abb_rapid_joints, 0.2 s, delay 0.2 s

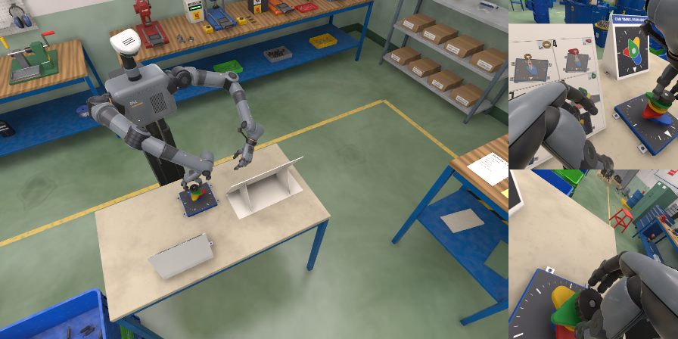R joints 92 7 -121 56 -64 88 -6, 459 0 128, -1 0 -100, -44 -90 0, 56, tips 16 10 124, 27 83 125, 6 83 125, -13 40 66. L joints 12 70 -27 100 112 -52 -6, 489 268 172, -36 -57 -74, -90 41 12, 43, tips 17 -6 123, 27 -87 125, 6 -43 75, -13 -40 67. Torso joints 814. Base. Camera 1440 -242 1415, -53 35 -77, 59 81 -4
T_ROB_R: MoveAbsJ [92.1,6.7,-120.9,56.4,-63.5,87.8,-6.3], vmax, fine, tool0;
T_ROB_R: g_MoveTo 56.5;
T_ROB_R: Set_thumb [16.4,10.3,123.6];
T_ROB_R: Set_index [26.9,83.2,124.7];
T_ROB_R: Set_middle [5.6,83.3,124.9];
T_ROB_R: Set_ring [-13.1,40.1,66.3];
T_ROB_L: MoveAbsJ [11.9,69.7,-26.9,99.5,112.4,-52.2,-5.5], vmax, fine, tool0;
T_ROB_L: g_MoveTo 42.5;
T_ROB_L: Set_thumb [16.7,-6.0,123.4];
T_ROB_L: Set_index [27.2,-86.6,124.8];
T_ROB_L: Set_middle [5.6,-43.4,74.6];
T_ROB_L: Set_ring [-13.1,-40.0,66.7];
Set_torso [814.1];
Set_base [0.0,0.0,0.0];

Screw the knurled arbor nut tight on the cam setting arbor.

T_ROB_R: MoveAbsJ [91.8,6.6,-120.9,55.9,-63.0,88.0,-5.1], vmax, fine, tool0;
T_ROB_R: g_MoveTo 42.6;
T_ROB_R: Set_thumb [16.5,17.1,123.6];
T_ROB_R: Set_index [26.6,75.1,124.7];
T_ROB_R: Set_middle [5.6,74.2,124.9];
T_ROB_R: Set_ring [-13.3,40.7,65.7];
T_ROB_L: g_MoveTo 42.3;
T_ROB_L: Set_thumb [16.6,-5.5,123.5];
T_ROB_L: Set_index [27.7,-87.4,124.8];
T_ROB_L: Set_middle [5.6,-43.5,74.7];
T_ROB_L: Set_ring [-13.1,-40.0,66.8];
